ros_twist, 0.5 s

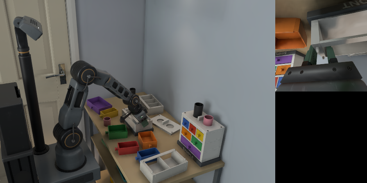R 509 48 73, 45 -1 -89, 3 100 0, 30. Base. Camera -142 -1053 870, 44 79 -42, 88 -47 2

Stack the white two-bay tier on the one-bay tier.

twist: {linear: {x: -0.047, y: 0.001, z: 0.097}, angular: {x: 0.00, y: 0.00, z: 0.00}}
gripper: {position: 0.030}
cmd_vel: {linear: {x: 0.000, y: 0.000}, angular: {z: 0.000}}
